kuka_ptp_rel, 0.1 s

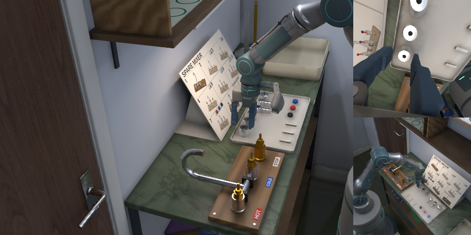R joints -14 30 107 0 43 -107, 538 124 55, 0 0 -100, -86 -51 0, 46. Torso joints 142. Base. Camera -363 1015 924, 70 -45 -55, -58 -81 -8

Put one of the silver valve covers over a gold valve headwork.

PTP_REL {A1 0.05, A2 0.77, A3 0.11, A4 0.00, A5 -0.87, A6 -0.04}
